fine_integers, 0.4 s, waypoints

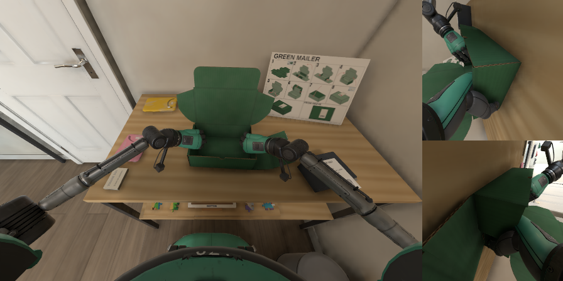R 511 -162 27, 79 -8 -61, 0 99 -14, 1, tips 14 37 124, 20 55 126, 5 52 124, -12 49 121, -28 51 109. L 513 78 27, 69 0 -72, 10 99 9, 18, tips 14 -32 123, 19 -67 125, 3 -64 124, -12 -59 121, -27 -63 109. Base. Head 1 45. Camera 118 1 518, 63 1 -77, 1 -100 0
51133,-16178,2666,-808,22318,-1540,132,1426,3726,12395,1985,5466,12631,479,5249,12390,-1223,4931,12076,-2804,5064,10927,51310,7822,2750,1641,23753,647,1821,1423,-3209,12323,1941,-6701,12498,348,-6357,12357,-1227,-5861,12053,-2720,-6316,10896,0,0,0,119,7886

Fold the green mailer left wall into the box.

51252,-16229,1805,-856,22115,-1523,2659,1472,2371,12387,2046,6824,12564,478,6622,12481,-1229,6324,12070,-2853,6761,10924,51548,8247,1250,1698,23940,895,320,1851,-6317,10951,2008,-4561,11817,394,-5824,12186,-1206,-5672,11988,-2715,-6312,10898,5,5,0,94,7880
